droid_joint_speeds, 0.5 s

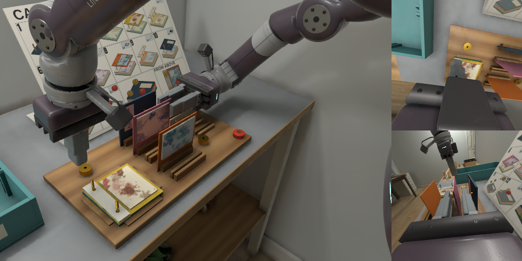R joints 7 62 49 32 -87 -87 -144, 569 -30 96, 19 98 -1, 98 -19 2, 27. L joints 1 44 21 62 2 45 -14, 601 196 99, 15 -2 -99, -20 -98 -1, 0. Torso joints 682. Base. Camera 252 455 450, 37 -72 -59, -87 -50 7

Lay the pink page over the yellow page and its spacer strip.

[0.00, 0.02, -0.02, -0.01, -0.02, -0.01, 0.02, 1.00, 0.00, 0.00, 0.00, 0.00, 0.00, 0.00, 0.00, 1.00, 0.000, 0.000, 0.000, 0.000]
